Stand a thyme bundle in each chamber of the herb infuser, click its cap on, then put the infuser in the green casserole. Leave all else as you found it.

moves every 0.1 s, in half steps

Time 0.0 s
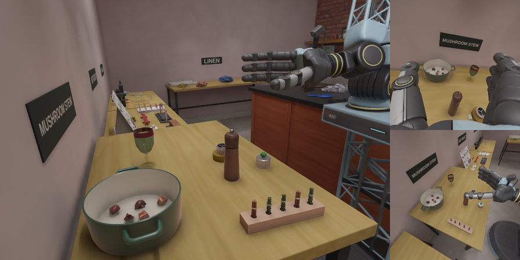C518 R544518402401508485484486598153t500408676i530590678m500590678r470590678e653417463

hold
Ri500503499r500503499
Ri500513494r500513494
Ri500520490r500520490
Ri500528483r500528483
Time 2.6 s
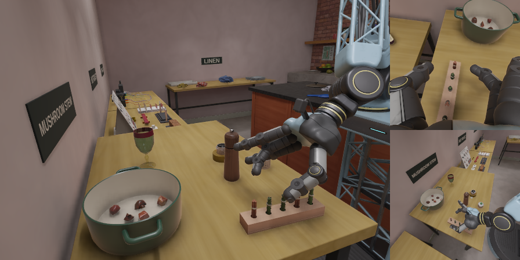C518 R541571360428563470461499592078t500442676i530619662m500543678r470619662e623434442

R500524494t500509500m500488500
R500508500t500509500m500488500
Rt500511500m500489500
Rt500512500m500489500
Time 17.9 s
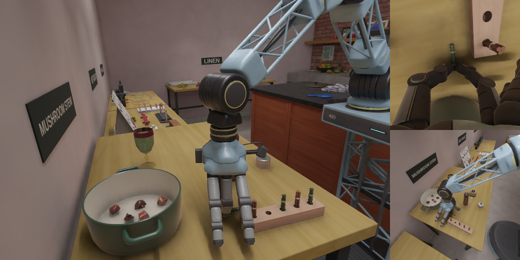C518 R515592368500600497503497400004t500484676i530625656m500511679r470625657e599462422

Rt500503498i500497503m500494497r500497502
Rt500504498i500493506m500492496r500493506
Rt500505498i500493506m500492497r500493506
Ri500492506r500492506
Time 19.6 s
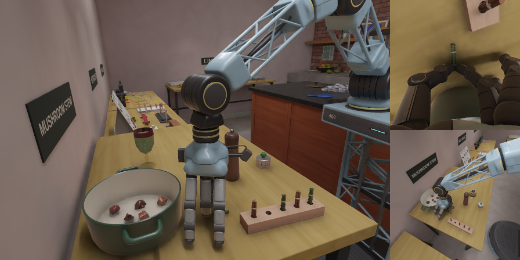C518 R505592368500600496488496401002t500485676i530600674m500510678r470600674e595469420

Rt500501499m500498499
Rt500499500m500501500
hold
Rt500499500m500501500
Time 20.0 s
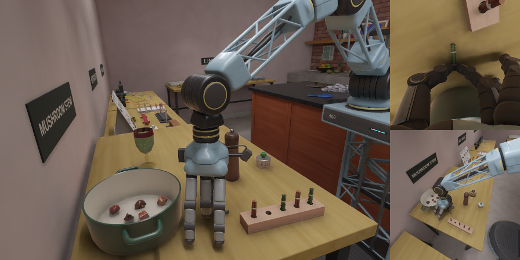C518 R505592368500600496488496401005t500484676i530600674m500512678r470600674e595469420

Rt500499500m500501500
Rt500496500m500503500
Rt500493500i500508496m500508500r500508496
Rt500492500i500514492m500509500r500515491
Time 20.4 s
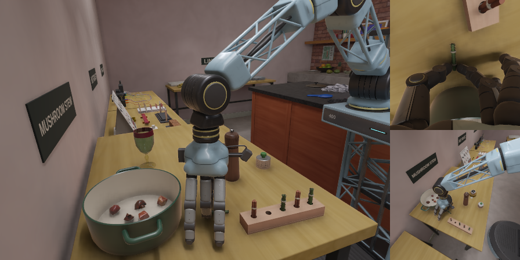C518 R505592368500600496488496401009t500482676i530600673m500513678r470600674e595469420

Rt500495500i500516490r500518488
Rt500497500i500515490r500516489
Ri500512491r500511492
Rr500507495
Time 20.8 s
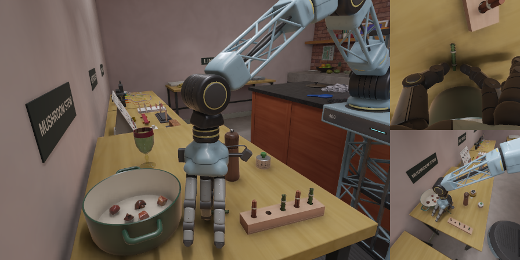C518 R505592368500600496488496401022t500476676i530621660m500521678r470622660e595469420

R500494500i500503497
R503486500500498503500i500504496
R517474501500496511500r500501499
R532470503498492518500t500501500
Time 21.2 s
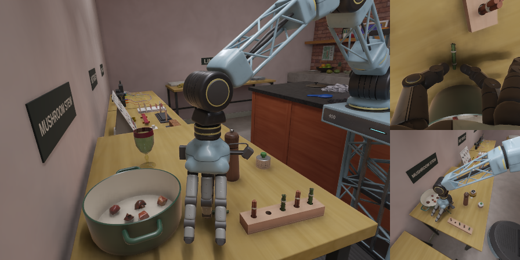C518 R506590368497600496490496401023t500475676i530621660m500521678r470624658e598465420

R545476502498490521500
R548490505498490521500
R541500503498492515500
R527500503
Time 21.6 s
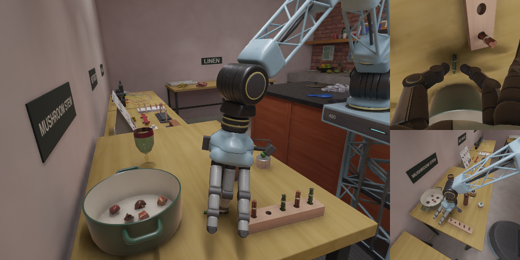C518 R515587368483598494497493400022t500476676i530621660m500521678r470624657e609454422

R510500502
hold
hold
hold
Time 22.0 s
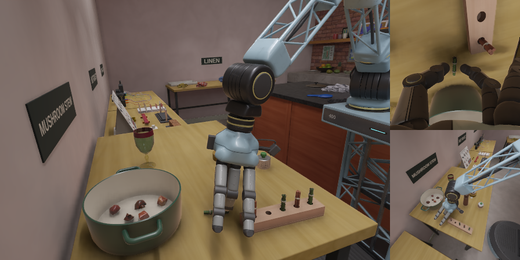C518 R516587369483598494497493400022t500476676i530621660m500521678r470624657e610453422

R501504501
R503510503
R503516503
R501518501
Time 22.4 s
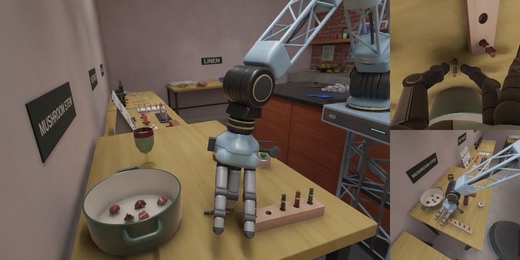C518 R517589369483598494497493400022t500476676i530621660m500521678r470624657e610453421

R500518500500498500500
R500516500
R500514500
R500510500
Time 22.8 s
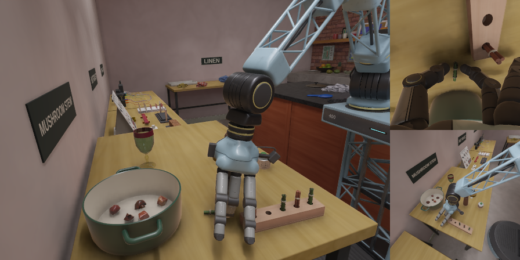C518 R517592369483598494498493400022t500477676i530621660m500521678r470624657e609454421

hold
R500508500
Rt500499501
hold
Rt500498501
R500506500
R500504500t500500501i500503497m500498500
Rt500503501m500495500
Rt500504501m500495500
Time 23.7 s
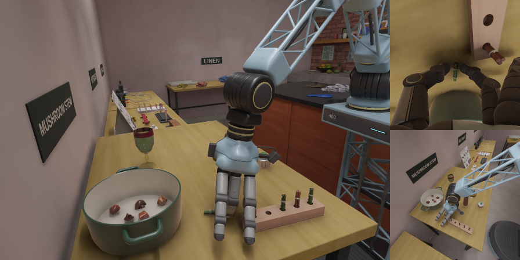C518 R517592369483598494498494400019t500478676i530621660m500520678r470624657e609455421

Rt500504500m500494500
Rt500505500m500494500
Rt500505500m500494500
Rt500505500m500494500
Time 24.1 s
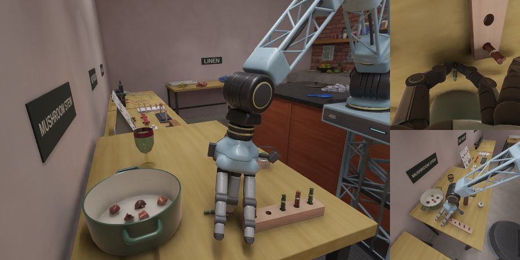C518 R517592369483598494498494400008t500482676i530620661m500513678r470624657e609455421

Rt500505500m500494500
Rt500505500
Rt500502500m500499500
Rt500503498i500503497m500495497r500499501
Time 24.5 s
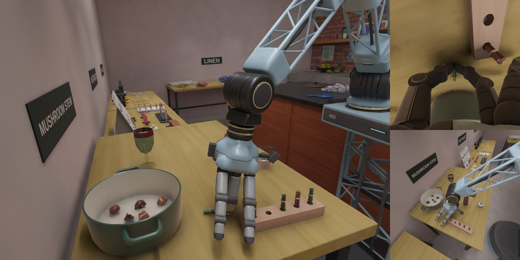C518 R517592369483598494498494400002t500484676i530620661m500510679r470624657e609455421

Rt500504498i500499500m500491496r500494505
Ri500496503r500493506
Rt500505498i500495504r500492506
Ri500497502r500492506
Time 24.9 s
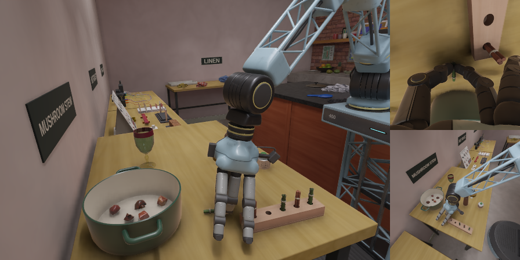C518 R517592369483598494498494400000t500484676i530613667m500508678r470618663e608455421

Ri500499501r500492506
Rr500492505
Ri500501499r500492505
R501500499r500493504
